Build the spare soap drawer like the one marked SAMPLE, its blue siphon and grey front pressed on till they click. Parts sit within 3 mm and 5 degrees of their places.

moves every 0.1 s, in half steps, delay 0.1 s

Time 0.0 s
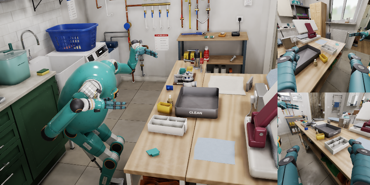C524 R450671597578526557560495420126t500425646i512574647m488574647e352705583 L497649727535519408406503465126t500575645i512426647m488426647e459700818

hold
B499499500
B498495501
B496490503
B494484505
B492479506
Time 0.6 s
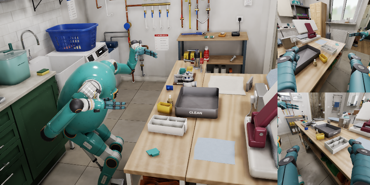C524 R449670594578526558561495421126t500425646i512574647m488574647e351705579 L495650724536519409407503464126t500575645i512426647m488426647e456700814

B490475507
B488472508
B487469509
B487466510
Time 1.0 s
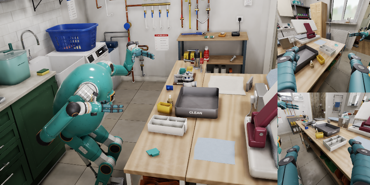C524 R446671585576526559562495422126t500425646i512574647m488574647e347705567 L489649716537519409407503463126t500575645i512426647m488426647e447700805

B486464511
B485463511
B485463511
B486463511
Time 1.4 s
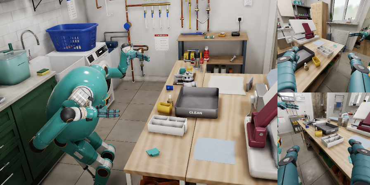C524 R441671572574526562565495424126t500425646i512574647m488574647e343705550 L480649704540519411409503460126t500575645i512426647m488426647e435700791

B486465510
B486467509
B487469509
B489472509
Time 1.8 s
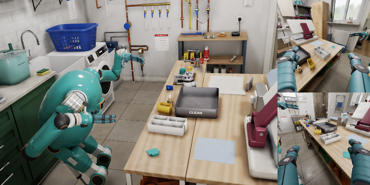C524 R437671559573526564567495426126t500425646i512574647m488574647e340705535 L472649692543519412410503457126t500575645i512426647m488426647e424700778

B491475507
B492480506
B494485504
B496490503
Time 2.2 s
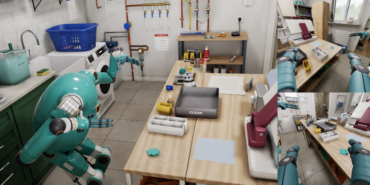C524 R435671550571526565569495427126t500425646i512574647m488574647e338705525 L467649684545519413411503455126t500575645i512426647m488426647e418700770

B498495502
hold
hold
hold
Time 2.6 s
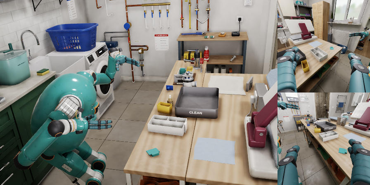C524 R434671549571526566569495428126t500425646i512574647m488574647e338705524 L466649683545519413411503454126t500575645i512426647m488426647e417700769

hold
hold
Re511512500
Re530530498
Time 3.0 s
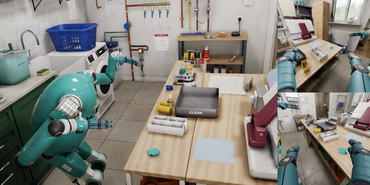C524 R434671549571526566569495428126t500425646i512574647m488574647e339706524 L466649683545519413411503454126t500575645i512426647m488426647e417700769

Re542542496
Re547542497
Re549540496
R503500497498500501500t500506500i500494500m500494500e544528491
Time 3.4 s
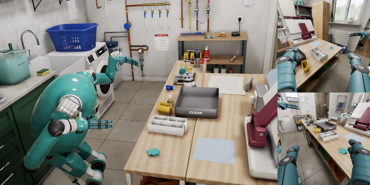C524 R434670549571525566569495428126t500425646i512574647m488574647e349715523 L466649683545519413411503454126t500575645i512426647m488426647e417700769

R509496487493498503500t500512500i500488500m500488500e533500476
R516502477486494504500i500489500m500489500e525478469
R525522467481492506500t500510499i500490499m500490499e520474471
R533540461477490508500t500507500i500489500m500489500
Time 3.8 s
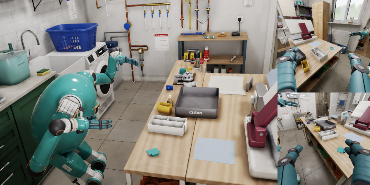C524 R437671546568532566571491430109t500436646i512562647m488562647e355713518 L466649683545519413411503454126t500575645i512426647m488426647e417700769

R539552460475490509500t500506500i500489500m500489500
R543558463475490507500t500506500i500488500m500488500
R542560468475490507500t500506500i500489500m500489500
R544562471475488509500t500507500i500489500m500489500
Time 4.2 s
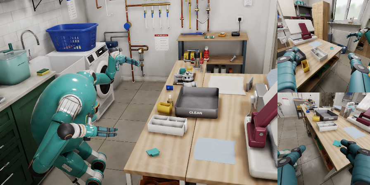C524 R445683537561547564577484438087t500444646i512549647m488549647e361710513 L466649683545519413411503454126t500575645i512426647m488426647e417700769

R548562474475488509500t500508500i500488500m500488500
R551562477475488509500t500509500i500489500m500489500
R554560482475486509500t500509500i500495500m500495500
R555558486476486511500t500509500i500496500m500496500
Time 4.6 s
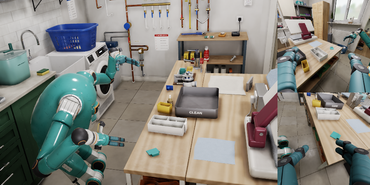C524 R455697532551562560584479450066t500453646i512536647m488536647e369706509 L466649683545519413411503454126t500575645i512426647m488426647e417700769

R559556489476486511500t500509500
R562550492476484511500t500501500i500497500m500497500
R568544496474480512500t500507499i500493499m500493499e576464474
R575538501473478512500t500501500i500499500m500499500
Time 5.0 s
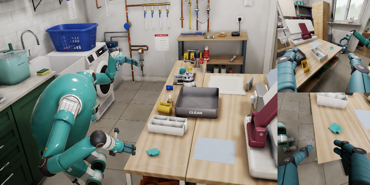C524 R468709530538575554591479465055t500461646i512534647m488534647e382699503 L466649683545519413411503454126t500575645i512426647m488426647e417700769

R580528508471476513500t500508499i500496499m500496499
R577514511473476514500t500501500i500503500m500503500
R568500515476478515500t500501500
R561490519480480514500
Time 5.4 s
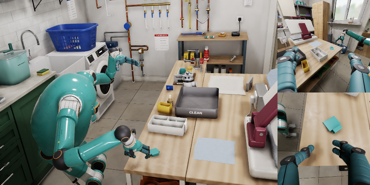C524 R484715531520588543598484487048t500466645i512531646m488531646e404684500 L466649683545519413411503454126t500575645i512426647m488426647e417700769

R553482520480480514500e590452514
R547476522482480513500e592474524
R544470524483480512500
R536470527484480514500e585482534
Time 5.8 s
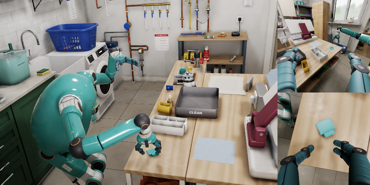C524 R495711535505595531600493503051t500465645i512533646m488533646e424677505 L466649683545519413411503454126t500575645i512426647m488426647e417700769

R528472529486480513500e574476533
R521486521489484509500e548482524
R511502515494490505500e526492514
R505508506496496502500
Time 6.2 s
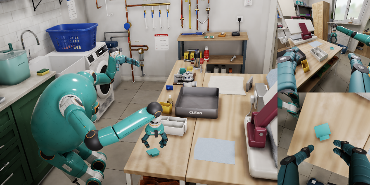C524 R500707540494597522599503516051t500465645i512533646m488533646e435673510 L466649683545519413411503454126t500575645i512426647m488426647e417700769

hold
R501500502
hold
hold
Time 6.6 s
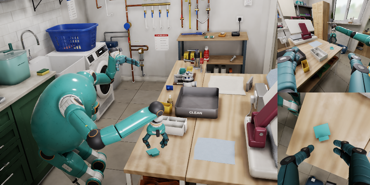C524 R500708541493598521598503517051t500465645i512533646m488533646e435673510 L466649683545519413411503454126t500575645i512426647m488426647e417700769

hold
R499522503e497500497
R499544507498500501500e491500495
R499556507e494506496
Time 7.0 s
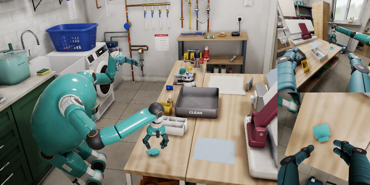C524 R500714542493598520598504517051t500465645i512533646m488533646e435673510 L466649683545519413411503454126t500575645i512426647m488426647e417700769

R499556507498500501500t500504500i500496500m500496500e495514498
R498546505t500512500i500488500m500488500
R499532503t500512500
R498518501t500512500i500488500m500488500
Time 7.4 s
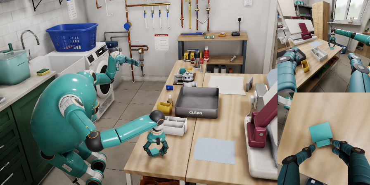C524 R500722542492598519598504517034t500474646i512526647m488524646e434676509 L466649683545519413411503454126t500575645i512426647m488426647e417700769

Rt500502499i500499499m500500499
Rt500507497i500494498m500498499
Rt500513495i500489496m500495497
Ri500488497m500493498
